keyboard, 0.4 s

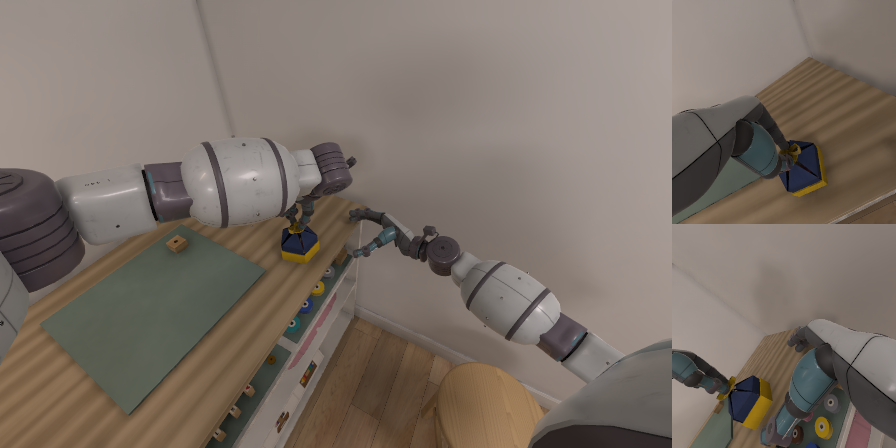R 54 591 574, -98 18 -3, -2 6 100, 119, tips 21 -24 146, 30 141 147, 6 140 149. L -107 527 556, -1 100 2, 86 2 -52, 2, tips 21 -42 153, 24 -73 155, 9 -56 79. Base. Head -24 44. Camera 1464, 0 69 72, 100 0 0

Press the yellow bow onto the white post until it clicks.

L> f9 x2
